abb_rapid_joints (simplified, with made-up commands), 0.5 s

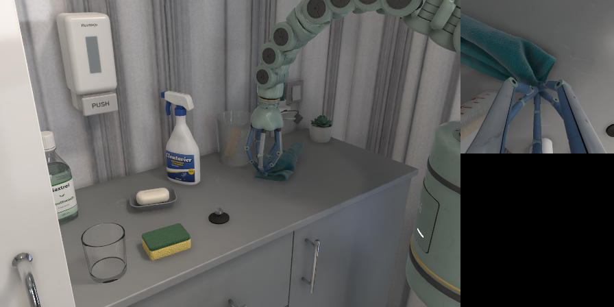R joints 42 22 -10 15 8 15 -81, 527 -292 35, 7 -6 -100, 60 80 -1, 2, tips 0 -4 189, 6 -2 192, 6 8 192, -5 7 192, -5 -2 191. Torso joints 250. Camera 354 778 535, 23 -89 -39, -97 -25 0
MoveAbsJ [41.8,22.3,-10.1,15.4,8.4,15.2,-81.5], v10, fine, tool0;
g_MoveTo 2.1;
Set_thumb [0.0,-4.1,188.7];
Set_index [6.1,-2.0,191.8];
Set_middle [5.6,7.8,192.0];
Set_ring [-4.8,6.5,191.5];
Set_little [-5.0,-1.6,190.9];
Set_torso [249.5];

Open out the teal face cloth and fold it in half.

MoveAbsJ [42.5,23.6,-10.1,14.2,6.8,15.9,-81.4], v40, fine, tool0;
g_MoveTo 70.0;
Set_thumb [0.0,29.0,168.2];
Set_index [-46.1,14.8,153.5];
Set_middle [-27.9,-38.6,153.4];
Set_ring [27.2,-37.5,153.9];
Set_little [44.6,13.9,154.5];
